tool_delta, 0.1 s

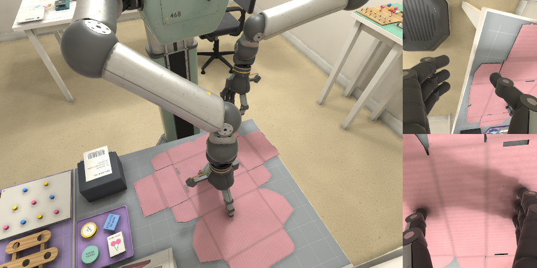R 38 668 324, -1 100 0, -45 0 89, 126, tips 0 -75 145, 23 74 146, 0 75 146, -23 75 146. L 111 627 640, -11 96 -24, 44 -17 -88, 59, tips 0 39 145, 23 -38 146, 0 -38 146, -23 -38 146. Base. Camera 686, -2 77 64, 100 2 0

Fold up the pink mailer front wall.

R487504506t500500500i500499500m500499500r500499500 L500501501500500500501t500501500i500500500m500500500r500500500 B500500500
